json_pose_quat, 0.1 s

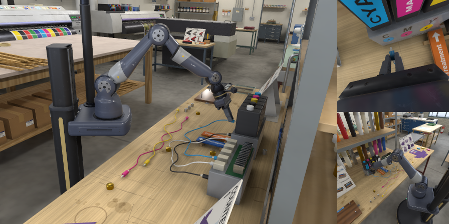R 684 -131 65, 43 -24 -87, -50 -87 -1, 13. Base. Camera 249 -1365 585, 9 93 -37, 100 -8 4
{"arm": {"position": [0.684, -0.131, 0.065], "rotation": [0.062, 0.935, -0.250, 0.246], "gripper": 0.013}, "base": [0.000, 0.000, 0.000]}

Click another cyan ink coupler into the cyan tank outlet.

{"arm": {"position": [0.688, -0.134, 0.061], "rotation": [0.061, 0.935, -0.249, 0.246], "gripper": 0.000}}
